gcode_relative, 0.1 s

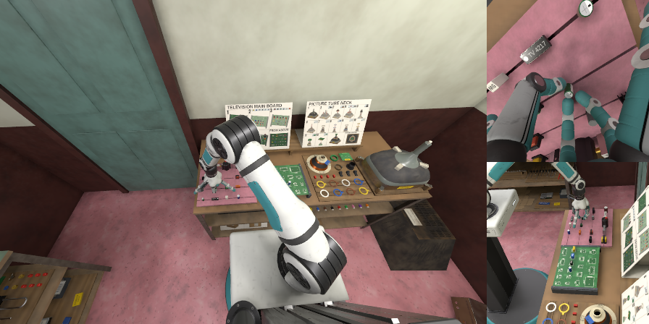R 505 314 38, 0 0 -100, 100 0 0, 21, tips 0 -18 146, 113 -37 129, 11 16 146, -11 15 147, -112 -37 129. Base. Camera 17 183 909, 61 -5 -79, -8 -100 0

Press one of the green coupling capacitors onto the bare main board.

G91 G1 X0.0 Y0.0 Z0.0 A0.0 B0.0 C0.0 S12.3
M100 (thumb) 0.0 1.4 0.0
M100 (ring) 0.8 -1.0 0.0
